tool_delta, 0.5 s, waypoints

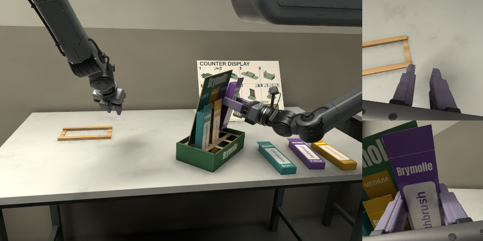R 185 292 1022, -81 -19 56, 55 10 83, 51. L -227 334 1009, 1 72 69, 98 14 -16, 26. Base. Camera 481, 1 34 94, 100 -3 0

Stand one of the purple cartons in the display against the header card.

R474507493500499501498 L500501500500500500500 B500500500
